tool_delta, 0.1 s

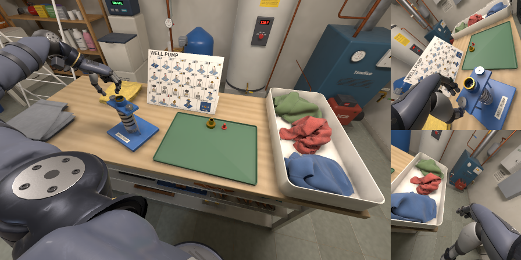R 536 312 107, 0 100 0, 59 0 81, 96, tips 15 -12 123, 21 106 124, 4 106 125, -13 107 122, -28 104 102. L -357 362 557, 0 100 0, -89 0 -45, 33, tips 15 -22 124, 24 -71 125, 7 -71 125, -10 -40 66, -21 -40 59. Base. Head 36 47. Camera 586, 0 73 68, 100 0 0

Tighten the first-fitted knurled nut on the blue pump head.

R499500500500500500500 L516491487500500487499t500500500i500500500m500500500r500500500l500500500 B500500500 E500500
